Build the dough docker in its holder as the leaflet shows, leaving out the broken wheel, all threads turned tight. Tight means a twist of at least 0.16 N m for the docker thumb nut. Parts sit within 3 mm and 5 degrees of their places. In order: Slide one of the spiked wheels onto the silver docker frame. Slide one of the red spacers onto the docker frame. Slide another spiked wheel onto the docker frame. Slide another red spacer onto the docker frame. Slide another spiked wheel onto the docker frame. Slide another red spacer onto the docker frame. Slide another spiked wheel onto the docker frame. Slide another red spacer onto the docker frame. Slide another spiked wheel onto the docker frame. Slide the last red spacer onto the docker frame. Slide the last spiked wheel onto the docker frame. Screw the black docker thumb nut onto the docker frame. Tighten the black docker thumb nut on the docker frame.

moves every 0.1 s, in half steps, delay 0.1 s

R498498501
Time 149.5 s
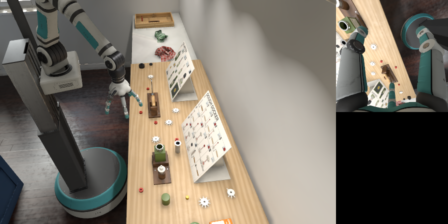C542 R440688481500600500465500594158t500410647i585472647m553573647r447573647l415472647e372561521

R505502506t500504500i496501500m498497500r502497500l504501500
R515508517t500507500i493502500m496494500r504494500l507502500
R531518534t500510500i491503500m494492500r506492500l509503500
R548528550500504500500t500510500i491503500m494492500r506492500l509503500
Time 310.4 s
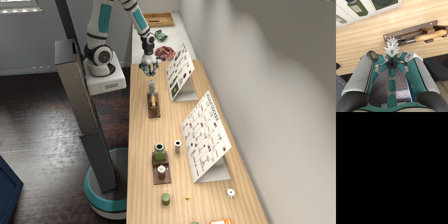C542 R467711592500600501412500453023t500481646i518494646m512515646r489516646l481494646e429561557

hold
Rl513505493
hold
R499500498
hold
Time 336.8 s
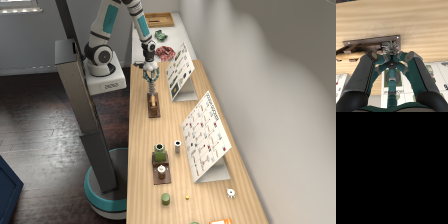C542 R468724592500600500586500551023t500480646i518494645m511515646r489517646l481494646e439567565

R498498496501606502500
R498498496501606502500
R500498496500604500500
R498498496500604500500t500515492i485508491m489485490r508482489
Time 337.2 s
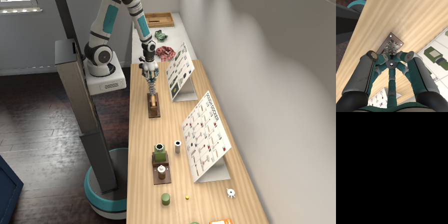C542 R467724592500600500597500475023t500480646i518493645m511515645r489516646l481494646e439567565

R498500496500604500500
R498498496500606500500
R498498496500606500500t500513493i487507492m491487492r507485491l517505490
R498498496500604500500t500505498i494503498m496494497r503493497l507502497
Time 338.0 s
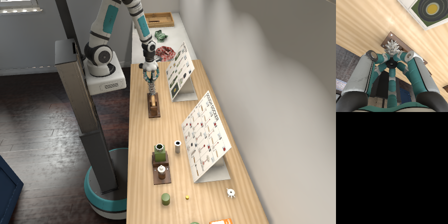C542 R467724591499600500475500403026t500478647i519492646m512516646r488518647l480493647e439567565

R499498498500536500500t500498499i502500499m500502499r498501499l498499499
R498498496t500493500i507499500m503506500r496504500l494497500
Ri509498500m504507500r495506500l493497500
Rt500495501i506499501m504505501r496504501l495498501
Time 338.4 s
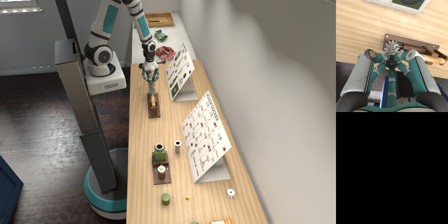C542 R467724592499600500442500418031t500476646i522492645m513518645r486519646l477492646e439567565

Rr498502501
R499498498500484500500i501500501m501501501l499500500
R499498498500444500500
R499498498500412500500
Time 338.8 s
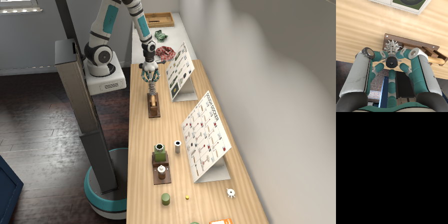C542 R467724591499600500446500416042t500471647i528491646m517523646r483524647l473490647e439567565

R498498496502400499500
R498498496502396499500
R498498496500394500500
R499498498500394500500
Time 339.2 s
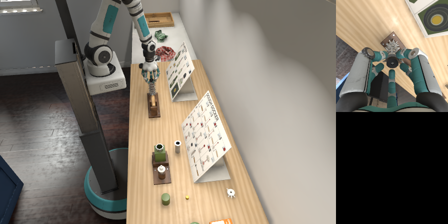C542 R467724591500600500515500401042t500471647i528491646m517523646r483524647l472491646e439567565

R499500498500394500500
R501500497500392500500
R499498498500392500500
R498498496500394500500
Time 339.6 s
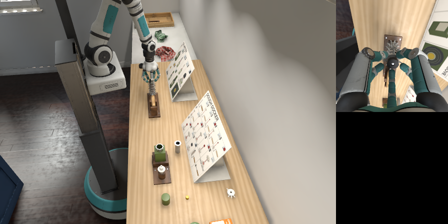C542 R467724592500600499582500443042t500471647i528491646m517523646r483524647l472491646e439567565

R498498496500396500500
R499498498500396500500
R499498498500396500500
R499498498500398500500
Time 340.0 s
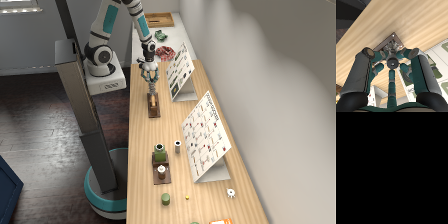C542 R467724591500600499598500518042t500471647i528491646m517523646r483524647l472491646e439567565

R498498496500398500500
R498498496500398500500t500502500r501499500
R499500498500398500500t500502499i498501499m499498499r502498499l502501499
R499500498500398500500t500501500i500500501m500500501r501500500l499500500
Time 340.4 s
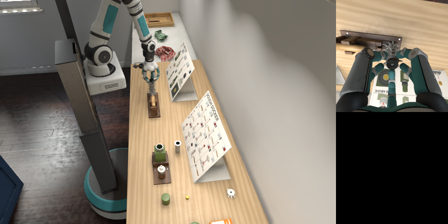C542 R467724591500600499558500582042t500471647i528491646m517523646r483523647l472491646e439567565

R499498498500398500500t500503500i497501500m498497500r502497500l503501500
R498498496500398500500t500506500i494502500m496495500r504495500l506502500
R498498496500424500500t500505500i491503500r505492500l509503501
R498498496500466500500t500505500i495501500m497496500r503496500l509503500
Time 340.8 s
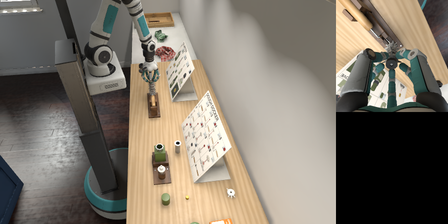C542 R467724592500600500485500599035t500475647i525492647m515521647r485521647l475492646e439567565

Rt500505500i495501500m497496500r500499500l504502500
Ri496501500m497496500r499501499l503501500
Rt500503498i494502497m496495497r505493496l506502497
R501500497500526500500t500508495i488504493m492489493r510486492l514504492
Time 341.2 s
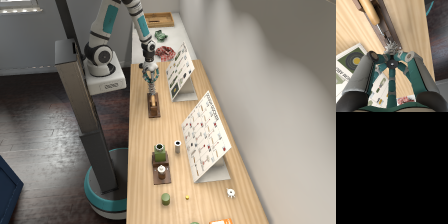C542 R467724591500600500470500595027t500480647i520494647m512517647r487519647l480494647e439567565

R501500497500564500500i488504493m493489492l515505492
R499498498500588500500r508487493
R498498496502596499500t500509495i487506492m491489492r508485492l515505491
R498498496502598499500t500511494i485507491m489488491r509484491l518505490
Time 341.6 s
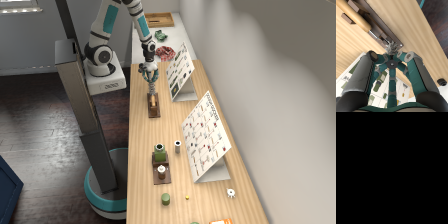C542 R467724592500600499510501600024t500480646i518493646m512516646r489517646l482494646e439567566

R498498496500596500500t500513493i483508489m488486489r510482489l520505488
R498498496501596502500i482508489m488485489r511481488
R498498496501598502500l520506487
R498498496500598500500t500513493r510481488
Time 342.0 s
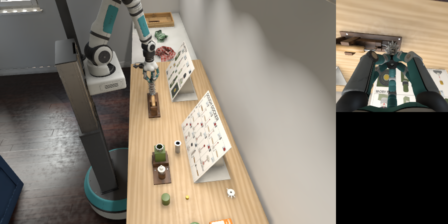C542 R467724592500600500573500568024t500481646i518493646m512516646r489517646l482494646e439567565

R498498496500596500500
R498498496500596500500
R498498496500596500500
R498498496500586500500
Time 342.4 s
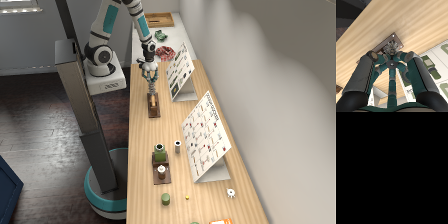C542 R467724592500600500600500502024t500481646i518493646m512516646r489517646l482494646e439567566

R498498496500568500500
R498498496500556500500i483509489r509480488
R498498496500554500500
R499498498502554499500i483511489m486487489l521503488
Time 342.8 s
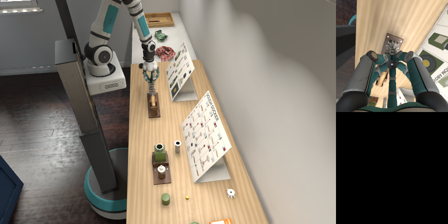C542 R467724592500600499586500449023t500481646i518492646m513515646r490517646l482495646e439567566

R499498498502552499500
R498498496500552500500i483514488m484488489r507480488l521501488
R498498496500554500500
R498496496500546500500i484516488m482489489r507480489l521499488
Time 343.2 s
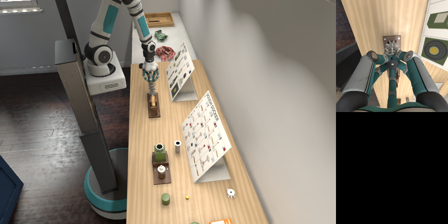C542 R467724592500600500560500420023t500481646i518491646m515514645r490517646l482497646e439567566

R498496496500532500500
R498498496500522500500i485518488m480491488r506480489l522495488
R498498496500520500500i485520488m478491488r505479489l522493488
R498498496500520500500i485521488m477492489l523492489
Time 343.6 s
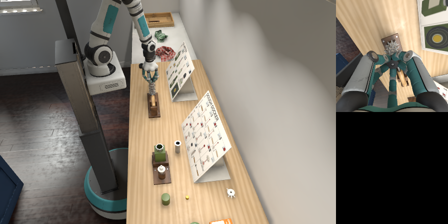C542 R468724592500600500539500408023t500482645i517489646m516513645r491517646l482499645e439567565

R498498496500496500500i486522488l523490489
Rm476493488r504478489l523488488
hold
Rm475493488r504479489
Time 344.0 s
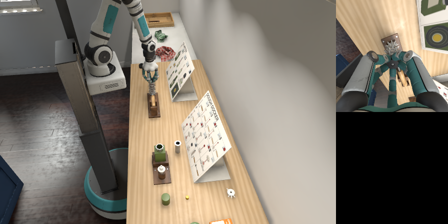C542 R468724592500600500539500408023t500482645i517489646m516513646r491516646l482498646e439567565

hold
Rt500508496i489513492m484494492r505487493l516495492
Rt500502499i498504499m496499499r501496499l504498499
Rt500499500i501500500m501500500r499500500l500499500
Rm500501500r499500500l499499500
Rt500500499i501501500r499500500
Rt500499500m499501500r499501500l499499500
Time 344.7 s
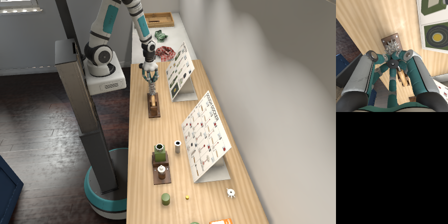C542 R467724592500600500538500407026t500480646i519487646m518514646r490518646l481498646e439567565

Rt500497500i503501500m501504500r497503500l496498500
Rt500491500i509501500m502509500r494506500l491495500
Rt500491501i512501500m502511500r493507500l491494501
Ri509503500m500507500
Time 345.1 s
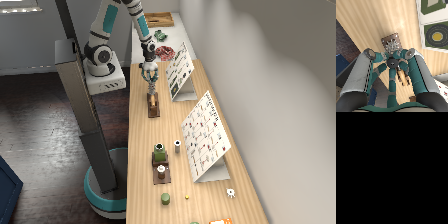C542 R467724591500600500537500407037t500474646i524488646m519520646r486521646l476495646e439567565

Ri504502500l497497500
hold
Rr499500500l499499500
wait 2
R499486498t500497499i502500500m501502500r498502500l498499500
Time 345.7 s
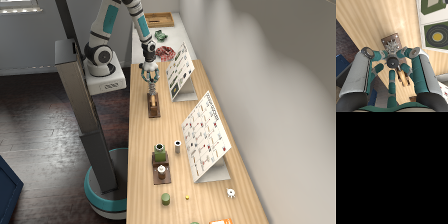C542 R467724591500600500537500407046t500470647i530490646m519525646r482525646l471491646e439567565

R499468498t500494500i505499500m503505500r496505500l494498500
R499444498t500491500i508498500m505508500r495507500l491497500
R498426496r496506500
R498414496
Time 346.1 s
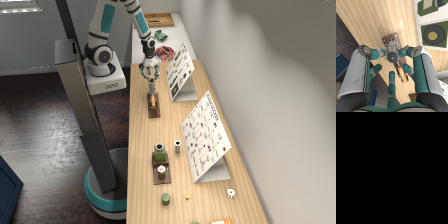C542 R468715592500600500537500407059t500462647i535489646m522530646r478530646l464489647e434563561

R498408496t500498500l498499500
R499410498
R499420498
R499440498
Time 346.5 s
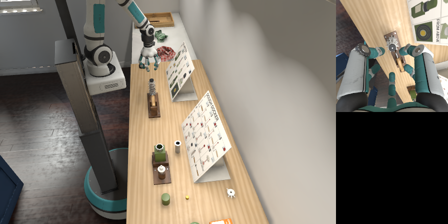C542 R467696592501600500537500407065t500459647i538488646m524533646r476533646l461488647e420557548

R499460498
R502480499
hold
R501500497
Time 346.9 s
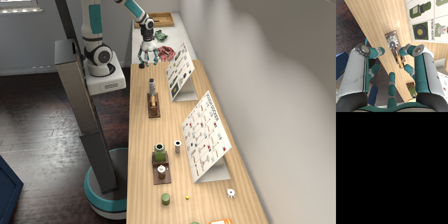C542 R467689592500600500537500407065t500459647i538488646m524533646r476533646l461488647e413555542

hold
hold
hold
hold
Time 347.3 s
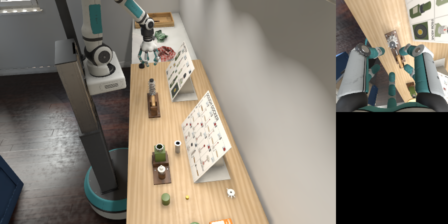C542 R467689592500600500537500407065t500459647i538488646m524533646r476533646l461488647e413555542

hold
hold
hold
hold
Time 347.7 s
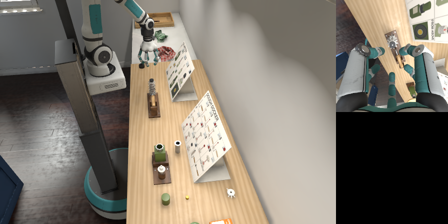C542 R467689592500600500537500407065t500459647i538488646m524533646r476533646l461488647e414555542

done
